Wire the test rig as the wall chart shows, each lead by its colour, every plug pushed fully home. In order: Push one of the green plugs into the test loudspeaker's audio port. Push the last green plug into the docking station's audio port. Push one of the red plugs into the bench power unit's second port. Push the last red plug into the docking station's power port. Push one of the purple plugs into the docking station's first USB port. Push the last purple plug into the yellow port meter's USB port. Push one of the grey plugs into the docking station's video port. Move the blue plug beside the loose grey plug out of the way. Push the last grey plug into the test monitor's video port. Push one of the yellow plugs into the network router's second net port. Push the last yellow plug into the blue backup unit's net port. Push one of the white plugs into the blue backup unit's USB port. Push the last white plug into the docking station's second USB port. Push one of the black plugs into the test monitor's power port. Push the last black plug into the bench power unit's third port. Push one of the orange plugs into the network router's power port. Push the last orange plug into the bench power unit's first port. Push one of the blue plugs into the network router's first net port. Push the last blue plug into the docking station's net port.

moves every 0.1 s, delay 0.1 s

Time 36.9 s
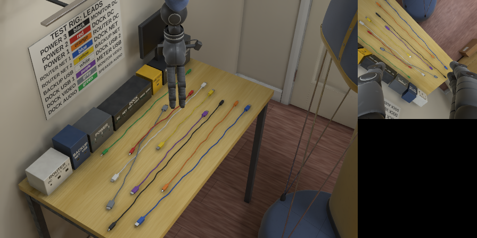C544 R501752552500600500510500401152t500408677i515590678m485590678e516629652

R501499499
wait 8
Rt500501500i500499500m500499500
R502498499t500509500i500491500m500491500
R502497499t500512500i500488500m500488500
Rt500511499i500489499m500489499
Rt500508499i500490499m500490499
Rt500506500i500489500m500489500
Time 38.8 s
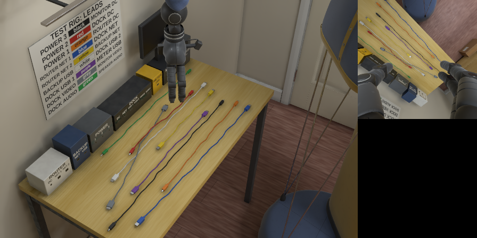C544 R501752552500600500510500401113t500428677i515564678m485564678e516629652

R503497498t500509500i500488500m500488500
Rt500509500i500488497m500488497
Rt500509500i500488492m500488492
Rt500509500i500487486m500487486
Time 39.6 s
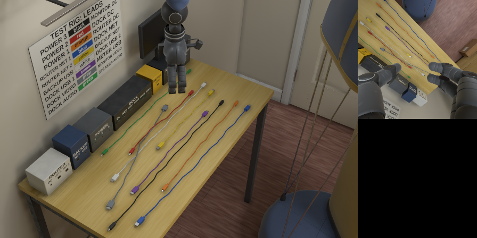C544 R501751552500600500510500401060t500450676i515532662m485532662e516629652

Rt500512486i500495500m500495500
Rt500510491i500496500m500496500 B500501499
Rt500508496 B500502499
R502499500t500506499 B500502499
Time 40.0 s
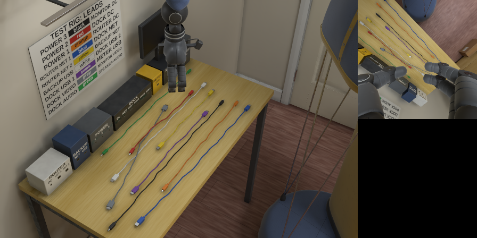C544 R501751552500600500510500401036t500466660i515524660m485524660e516629652

Rt500505500 B501502499
R502499500500499500500 B501503498
R501499500t500504499i500499499m500499499 B500504498
R502499500t500501500i500499500m500499500 B500504498
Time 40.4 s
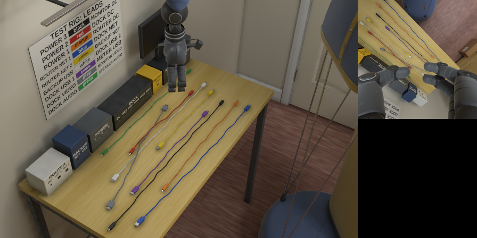C544 R501751552500600500511500401027t500473658i515523660m485523660e516629652

R503498500t500502499i500498499m500498499 B501504498
Rt500501501i500501501m500501501 B501504497
R501499501500499500500 B501504497
B501505497
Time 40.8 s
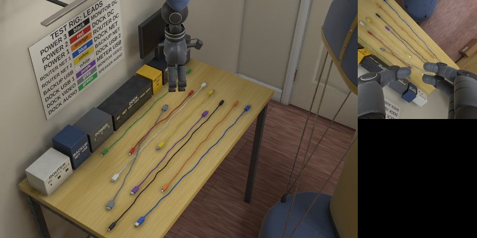C544 R501751552500600500510500401024t500475658i515522659m485522659e517629652

R502499501 B501506497
R503499500 B501506496
R503498500500499500500 B501506496
R502498501 B501507496
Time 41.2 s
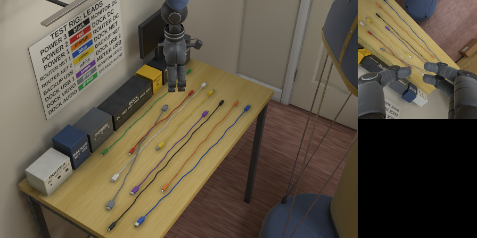C544 R501751552500600500510500401025t500476659i515523660m485523660e518629652

R502499502500499501500 B501507496
R502499502 B501507496
R502499502501499500500 B501508496
R502499501 B501508495
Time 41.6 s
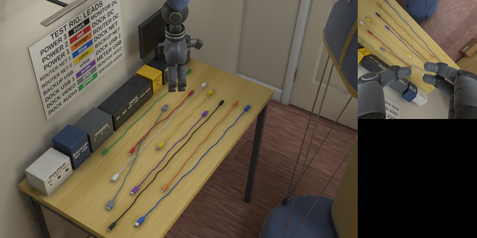C544 R501751552499600500510500401025t500476659i515523660m485523660e519629652

R503499501500499500500 B501508494
R503499502 B502509495
R503498503500499500500 B502509495
R502499502 B501509494
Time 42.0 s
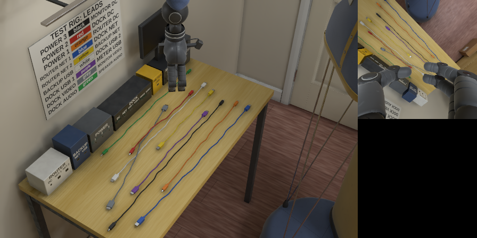C544 R501751552499600500510500401025t500476659i515523660m485523660e520628651

R502499502500498500500 B501510494
R503499502 B502511494
R503498502500499500500 B502511494
R503499502500499500500 B502511494
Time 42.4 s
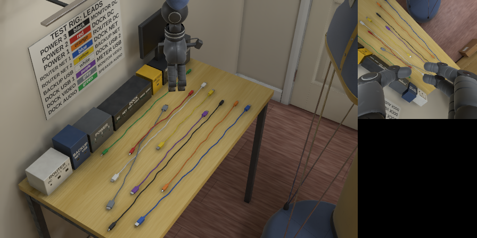C544 R501751552500600500511500401025t500476659i515523660m485523660e522628651

R503499503500499500500 B502511493
R502499503500499500500 B502511493
R503499503500498500500 B502512493
R503499503 B502512493
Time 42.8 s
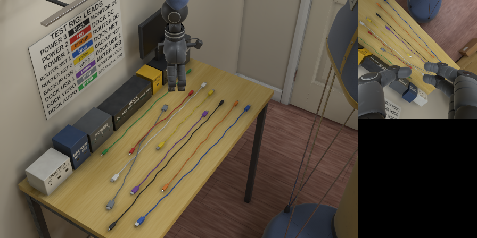C544 R501751553500600500510500401025t500476659i515523660m485523660e524628651

R503498502501499500500 B502512493
R503498503501498500500 B502513492
R503499503 B502513492
R503499503500499500500 B502513492
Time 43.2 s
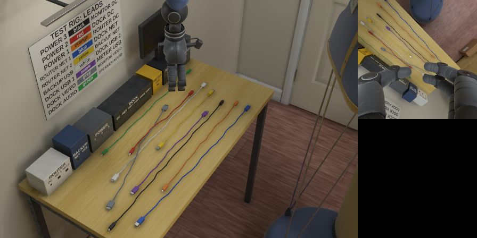C544 R501751553500600500511500401025t500476659i515523660m485523660e526628650

R503499504500498500500 B502513492
R503499504 B502514492
R503499503500499500500e502498504 B502514492
R502499503500498500500 B502514492
